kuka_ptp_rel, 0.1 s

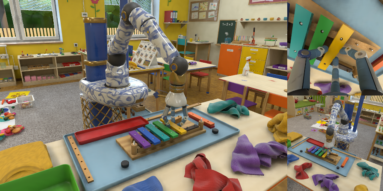R joints 19 42 19 94 -18 47 -73, 558 -53 60, -1 -1 -100, 17 98 -1, 30, tips 0 -29 146, 17 12 146, -17 11 146. Torso joints 464. Base. Camera 1041 -669 466, -70 63 -34, 67 74 1

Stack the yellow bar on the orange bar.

PTP_REL {A1 0.12, A2 -0.55, A3 0.19, A4 -0.14, A5 0.22, A6 0.68, A7 -0.17}
GRIP(14.6)
